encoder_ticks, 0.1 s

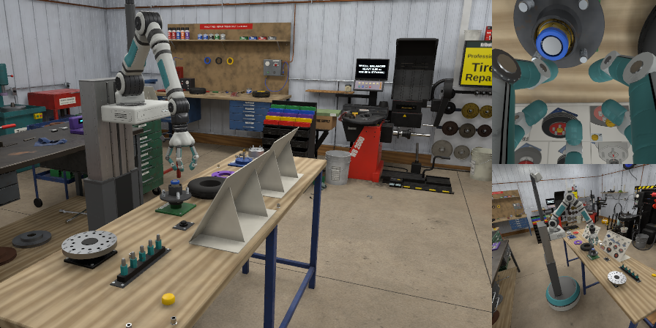R joints 27 35 115 0 23 -61, 503 -226 189, 10 -5 -99, 82 56 5, 57, tips 0 -37 146, 34 -11 146, 22 29 146, -21 30 146, -34 -11 146. Torso joints 936. Base. Camera 1414 -1658 670, -39 88 -27, 91 40 1
2357,2444,3360,2049,2315,1349,57,0,-37,146,34,-11,146,22,29,146,-21,30,146,-34,-11,146,936,0,0,2048

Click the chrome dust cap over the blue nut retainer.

2295,2429,3383,2041,2233,1358,64,0,-40,146,38,-13,146,24,32,146,-23,32,147,-37,-13,147,936,0,0,2048
